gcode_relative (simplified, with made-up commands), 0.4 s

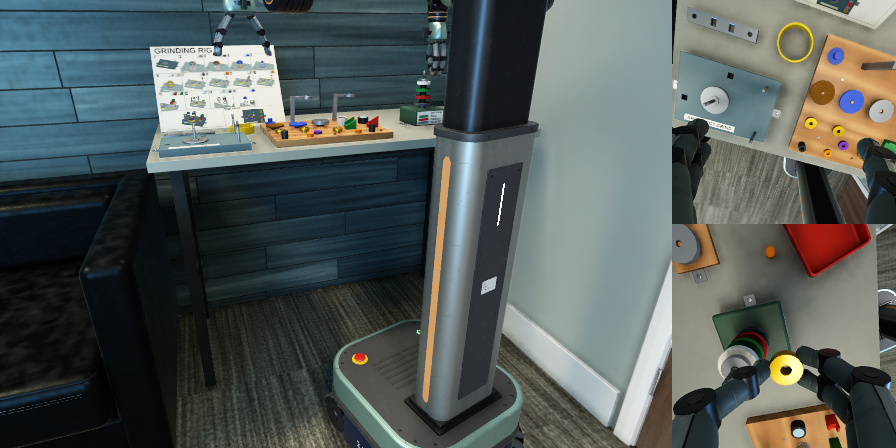R 431 -375 1031, 0 0 -100, -92 40 0, 20, tips 0 -19 145, 12 19 146, -12 18 147. L 562 239 1105, 0 0 -100, 0 -100 0, 126, tips 0 75 145, 12 -74 147, -12 -74 147. Base. Camera -677 709 1124, 78 -49 -39, -53 -85 -1

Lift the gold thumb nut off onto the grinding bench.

T1 G91 G1 X-15.1 Y2.5 Z-21.3 A-0.1 B0.0 C-16.5 S5.2
T1 M100 (index) 0.0 -1.0 -1.0
T2 G91 G1 X0.3 Y0.1 Z-0.2
